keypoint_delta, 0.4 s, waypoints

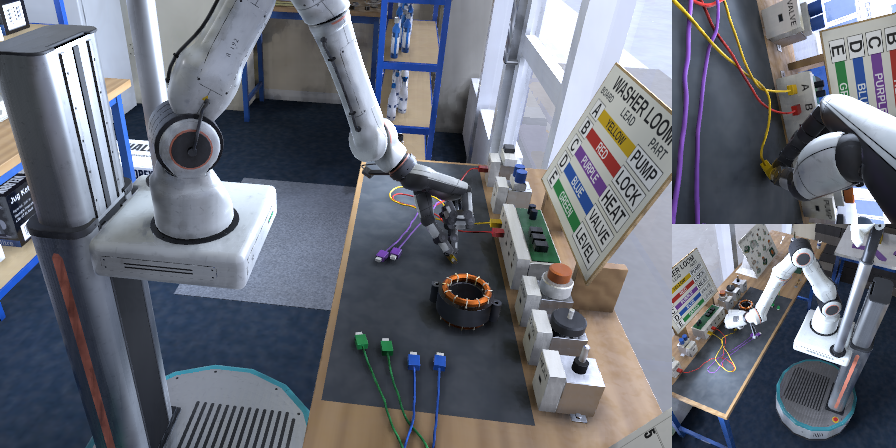R 273 667 1011, 24 82 -52, 94 -6 34, 0, tips 21 57 176, 24 71 178, 9 62 99, -14 58 88, -30 56 80. Base. Camera 1555, 1 52 85, 100 -3 0

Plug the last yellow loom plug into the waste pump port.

R497503499495500498504499501t501507499i501494498m500501497r500502496l500501497 B500500500
